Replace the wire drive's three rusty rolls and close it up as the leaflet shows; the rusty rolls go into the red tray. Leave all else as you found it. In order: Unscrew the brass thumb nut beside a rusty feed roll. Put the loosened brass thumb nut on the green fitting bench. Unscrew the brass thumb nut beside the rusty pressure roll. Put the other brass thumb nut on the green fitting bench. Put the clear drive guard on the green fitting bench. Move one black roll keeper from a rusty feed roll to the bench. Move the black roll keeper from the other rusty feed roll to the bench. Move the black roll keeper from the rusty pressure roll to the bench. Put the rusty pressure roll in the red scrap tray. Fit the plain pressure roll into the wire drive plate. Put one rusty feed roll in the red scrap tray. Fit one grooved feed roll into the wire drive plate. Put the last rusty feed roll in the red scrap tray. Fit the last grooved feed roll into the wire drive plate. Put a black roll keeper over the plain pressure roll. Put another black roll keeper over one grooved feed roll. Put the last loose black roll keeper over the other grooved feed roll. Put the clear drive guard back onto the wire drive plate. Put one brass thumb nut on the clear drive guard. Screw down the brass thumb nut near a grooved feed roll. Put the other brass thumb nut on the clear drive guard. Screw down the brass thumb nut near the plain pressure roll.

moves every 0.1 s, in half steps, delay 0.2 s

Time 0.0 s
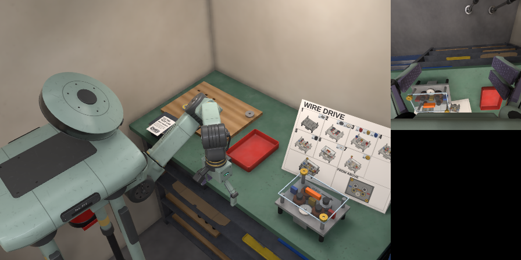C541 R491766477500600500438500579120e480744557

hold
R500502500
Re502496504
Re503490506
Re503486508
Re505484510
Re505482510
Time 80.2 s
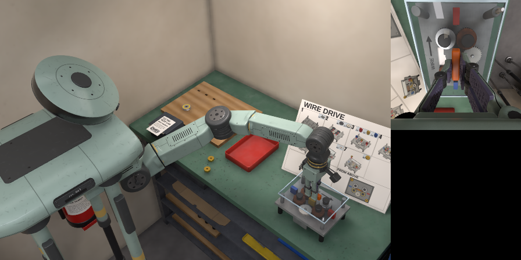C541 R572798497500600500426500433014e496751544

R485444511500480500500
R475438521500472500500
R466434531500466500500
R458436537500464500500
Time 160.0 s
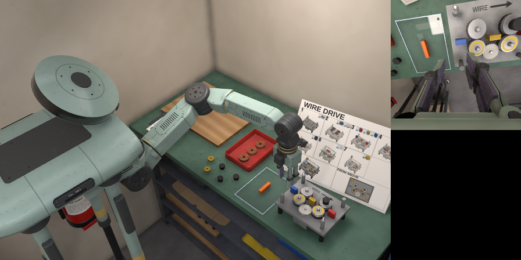C541 R548791512501600500558500418040e478739568

R423522576500486503500e428540575
R424524577499488501500e421534569
R424528577500488503500e413522559
R423532576500486503500e409520552
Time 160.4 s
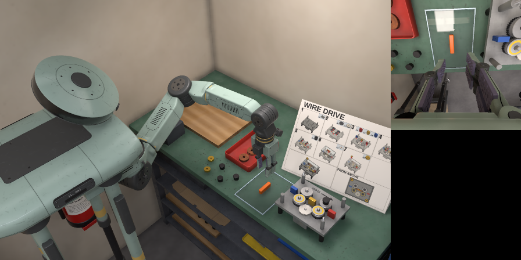C541 R532794528501600500565499424040e462742585

R424534574500486503500
R424538574501488501500
R427542571500488500500
R428546570499488501500
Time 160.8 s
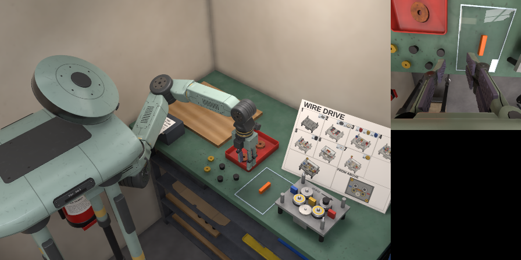C541 R515800544500600500572500431040e442747597

R432550568500488503500e403514517
R439554561501488501500
R458550543501490501500
R477544522
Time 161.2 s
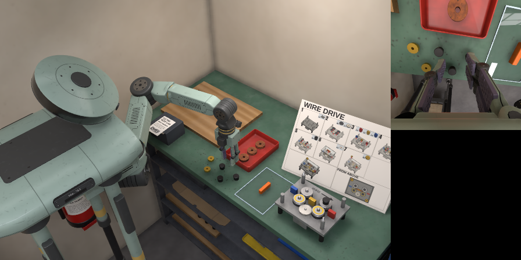C541 R500810559500600499578499437040e421751602

R492526509500498500500
R499508501500498500500
hold
hold
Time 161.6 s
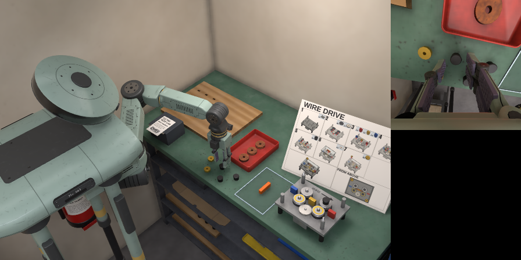C541 R494819565500600500581500441040e412755603

R500510500
R500520500
R500526500
R500522500
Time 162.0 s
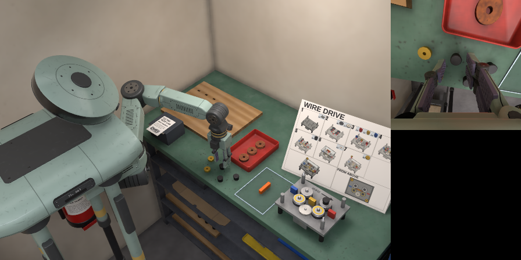C541 R494820565500600500581500442040e412755603

R500518500
R500510500
R501504499
hold
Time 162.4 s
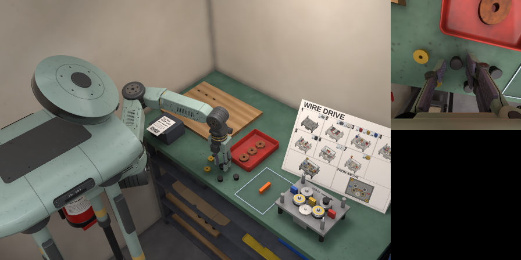C541 R494824565500600500581500442040e413757604

R500500500500500500475
hold
hold
hold
